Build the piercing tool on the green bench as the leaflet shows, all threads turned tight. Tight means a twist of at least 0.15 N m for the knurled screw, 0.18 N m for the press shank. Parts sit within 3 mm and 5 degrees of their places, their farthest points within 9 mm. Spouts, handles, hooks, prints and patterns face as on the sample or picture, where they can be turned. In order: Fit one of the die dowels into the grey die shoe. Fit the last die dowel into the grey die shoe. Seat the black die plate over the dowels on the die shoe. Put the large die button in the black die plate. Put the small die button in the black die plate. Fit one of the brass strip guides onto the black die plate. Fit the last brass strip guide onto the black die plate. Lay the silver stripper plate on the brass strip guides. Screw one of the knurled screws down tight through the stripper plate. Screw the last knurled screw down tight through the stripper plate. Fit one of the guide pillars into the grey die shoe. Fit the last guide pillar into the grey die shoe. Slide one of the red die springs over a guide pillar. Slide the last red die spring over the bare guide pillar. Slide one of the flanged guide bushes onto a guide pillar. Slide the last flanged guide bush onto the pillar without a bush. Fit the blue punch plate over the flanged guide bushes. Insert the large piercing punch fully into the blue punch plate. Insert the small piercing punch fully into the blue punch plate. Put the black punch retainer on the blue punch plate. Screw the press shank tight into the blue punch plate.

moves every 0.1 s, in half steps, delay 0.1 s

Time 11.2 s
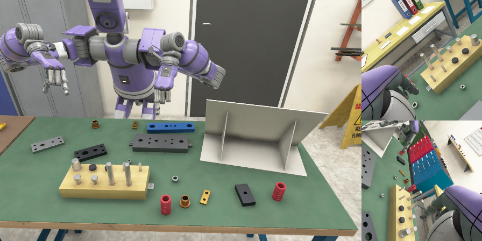C533 R390599444499595469589486456072t515488623i516605624m506544574r490540566e318594505 L485607444500600500517500599072t515512623i515395624m506456575r490460566e537604505

R467538558538480504500e490518510 Le502498504
R471528554532480502500e492518510
R476518546526482502500e494514508
R482514538520484502500e496512506
R486508528514486500500
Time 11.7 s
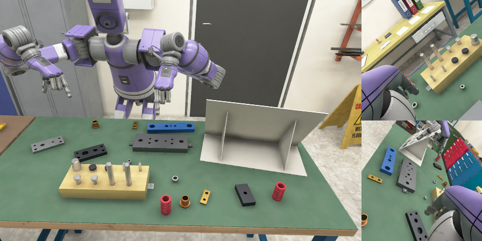C533 R383606459500600495596499471072t515488623i516605624m506544574r490540566e316599508 L485607444500600500517500599072t515512623i515395624m506456575r490460566e537604505

R490506520510492500500
R494502510506496500500
hold
hold
R502500500t500501500i500499500 L494504480500506500500t500499500i500505501
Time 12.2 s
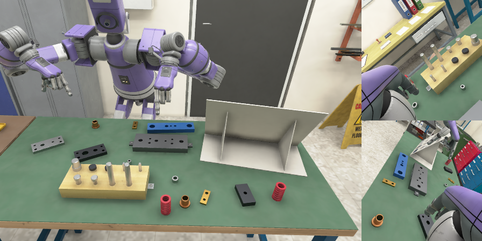C533 R382607462500600500597500475072t515488623i516605624m506544574r490540566e315599509 L485607444500600500517500599072t515512623i515395624m506456575r490460566e537604505

Rt500506502i499494502 L486508456500514500500t500494502i500512502
Rt500511501i499489501 L479514434500520500500t500489501i500516498
Rt500514501i500485499 L475518422498524500500t500486500i500514494
Rt500512498i500488496 L473522414498528500500t500488498i500512488
Rt500509494i500490490 L471528408500530500500t500491494i501511485
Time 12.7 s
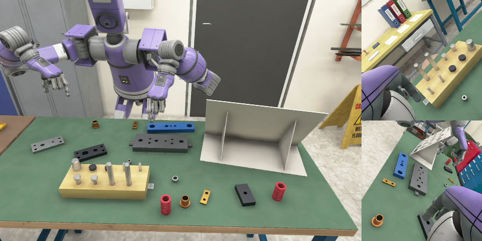C533 R382607462500600500597500475049t515502624i515589624m506544574r490540566e315599509 L480611427500600500535500594047t515498624i516415619m506456575r490460566e528609493

Rt500510487i501489484 L471534406500532500500t500490487i501510488
Rt500511484i501489486 L471540408498532500500t500489485i501510494
Rt501510487i501497492 L473548414496530500500t501489488i501508499
Rt500505493i500497498 L475556420498528500500t501488493i500505500
Rt499500500i500499500 L481558438498526500500t500497499i500503499m500500499
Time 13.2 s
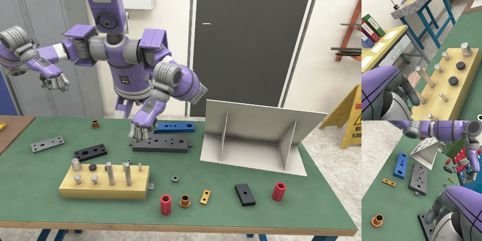C533 R382607462500600500597500475028t516517607i516577608m506544574r490540566e315599509 L473623403500600501560499580023t516481607i517430608m506456575r490460566e512611480

Rt500502500i501494499m500500499r500500499 L486558458498522500500t500491497i501511496m500500497r500500498
Rt500501500i500499500m500499500r501500500 L494550478498516500500t500499500i500501500m500501500r499500500
Rm500500501r501500500 L498542490498510500500t501498499i500498501m500500501r500500501
Rm500500501r500500501 L500524498t501500501r500500501
Rr499500500
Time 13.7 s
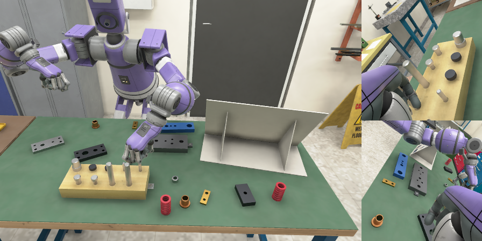C533 R382607462500600500597500475026t516518607i516575608m506543575r491540566e315599509 L471635397500600500570500571018t517476606i517431608m506456574r490460566e507614478

Lt500499500
hold
L500502500t500497500i500503500
L500514498t500495500i500505500
L500528496500502500500
L500532498i500505500
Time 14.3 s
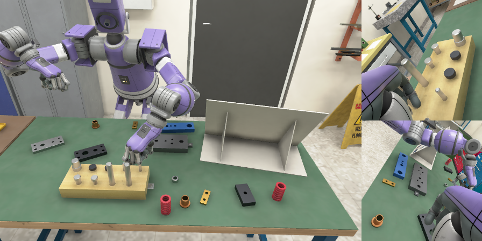C533 R382607462500600500597500475026t516518607i516575608m506543575r490540566e315599509 L471637397500600500570500571012t517472607i517434608m506456575r490460566e507615478

L500528500500500500500i501505500
L502520500t501499500i501505500
L500514500t501498500i501505500
L500508500t500497500i500505500
Lt499496500i500505500
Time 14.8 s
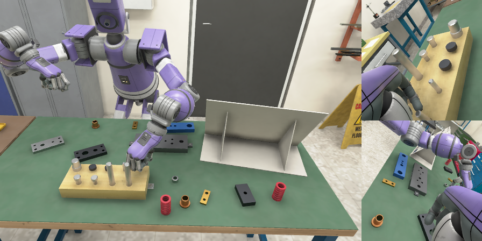C533 R382607462500600500597500475026t516518607i516575608m506543575r490540566e315599509 L471643397500600500570500571006t518469607i519440608m506456575r490460566e507618479

Li500505500
Lt500496500i501505500
Lt500498500i500501500
Lt501497497i501505496m500500499r500500499
Lt502492494i502510493m500500497r500500497
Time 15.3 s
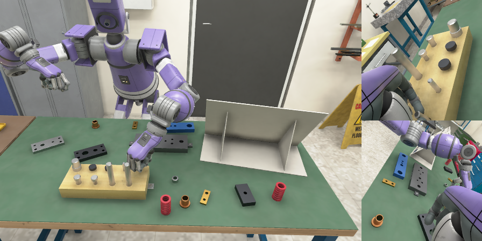C533 R382607462500600500597500475026t516518607i516575608m506543575r490540566e315599509 L471643397500600500570500571000t517466607i519444609m506456574r490460566e507618479

Lt502487492i503513491
Lt501488493m500500497r500500497
Lt501487494i503514492m500500497r500500497
Lt501489495i503512493m500500497
R500500500 Lt501488494i503513492m500500497r500500497
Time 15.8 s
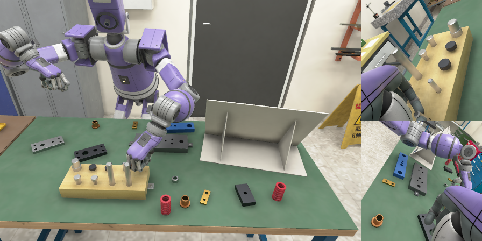C533 R382607462500600500597500475026t516518607i516575608m506543575r490540566e315599509 L471643397500600500570500571000t518465606i519445608m506456570r490460562e507618479

Lt501487493i503514491m500500497r500499497
L502498500m500500497
L502484500m500500497r500499497
L502466502
L506456510m500500497r500499498
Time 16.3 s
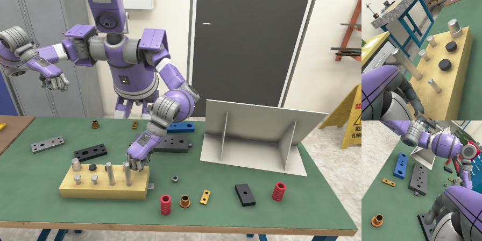C533 R382607461500600500597500475026t516518607i516575608m506543575r490540566e315599509 L471641396500600500570500571000t517465606i519445608m506456565r490459558e507616478

L512456520
L524464542t502489495i503513492m500499498r500499499
L533476560t501494497i501509495r500499499e558500541
L543488576i502508495
L549494586t501493497i502509494
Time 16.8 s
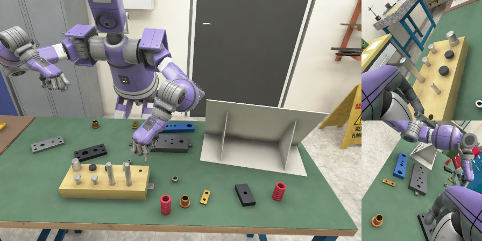C533 R382607461500600500597500475026t516518607i516575608m506543575r490540566e315599509 L476632407500600499570500571000t517465606i519445609m506455563r490457556e519616486

L549500590t501491496i502510493
L549506588t501490495i502512492
L549514586t502488494i502513491
L547520584t502487493i500513490
L539524570
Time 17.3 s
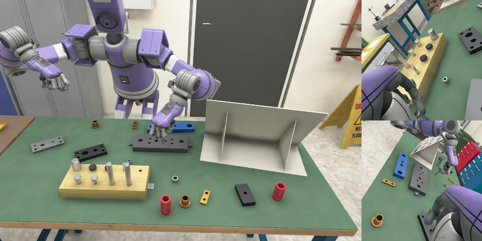C533 R382607462500600500597500475026t516518607i516575608m506543575r490540566e315599509 L489633430500600499570501571000t517465606i520446608m506455563r490457555e538612510

L531528554e547424580
L518532534t502489495i502512492e531424556
L508530518t502493497i501508495e516432528
L502520506t502495498i501507496e506458510
Re502502498 L502508502e502482504
